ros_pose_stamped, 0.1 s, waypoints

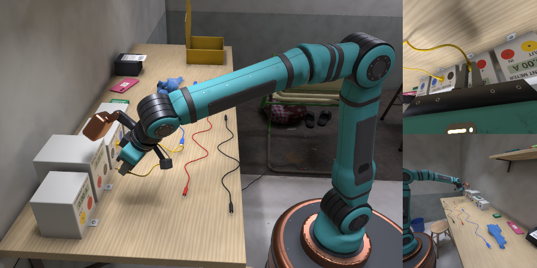R 731 354 93, 51 -6 -86, 11 99 0, 9. Camera 352 983 675, 21 -81 -55, -96 -26 1
pose: {position: {x: 0.7307, y: 0.3542, z: 0.0933}, orientation: {x: 0.051, y: 0.963, z: -0.015, w: 0.265}}
gripper: {position: 0.0092}

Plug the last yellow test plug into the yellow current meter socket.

pose: {position: {x: 0.7069, y: 0.4411, z: 0.0933}, orientation: {x: 0.032, y: 0.964, z: -0.006, w: 0.263}}
gripper: {position: 0.0000}
